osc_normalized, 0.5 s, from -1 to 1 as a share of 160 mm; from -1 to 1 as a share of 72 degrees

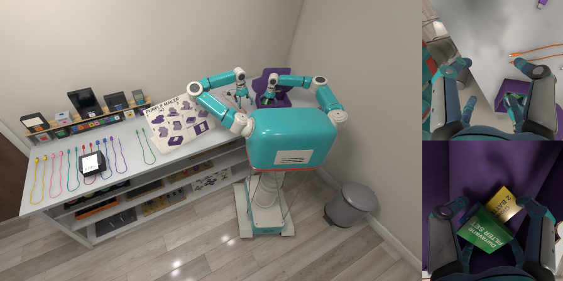R 500 -28 33, 1 0 -100, -85 52 -1, 103, tips 0 -58 123, 58 0 123, 0 58 123, -59 0 123. L 349 196 169, 3 -24 -97, 57 80 -18, 94, tips 0 54 123, 53 0 123, 0 -54 123, -54 0 123. Base. Camera -756 462 973, 68 -3 -73, -4 -100 0

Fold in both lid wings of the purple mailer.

[0.017, -0.018, 0.171, 0.000, 0.000, 0.000, -0.64, 0.000, 0.000, 0.000, 0.000, 0.000, 0.000, 0.000, 0.000, 0.000, 0.000, 0.000, 0.000, 0.000, 0.000, 0.000, 0.000, 0.000, 0.000, -0.50, 0.000, 0.000, 0.000, 0.000, 0.000, 0.000, 0.000, 0.000, 0.000, 0.000, 0.000, 0.000, 0.000, 0.000, 0.000]
